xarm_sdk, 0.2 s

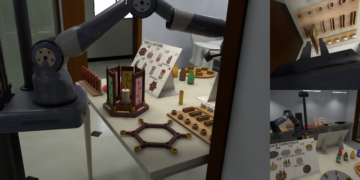R 700 -90 176, 0 0 -100, -29 96 0, 27. Base. Camera 216 -892 483, 16 93 -33, 99 -16 1
arm.set_servo_cartesian([700.0, -89.8, 176.0, 179.9, 0.3, -163.3])
arm.set_gripper_position(210)
base.move(0.0, 0.0, 0.0)

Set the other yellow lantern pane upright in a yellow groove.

arm.set_servo_cartesian([699.9, -90.2, 176.1, 179.9, 0.3, -163.3])
arm.set_gripper_position(14)
base.move(0.1, -0.2, 0.0)
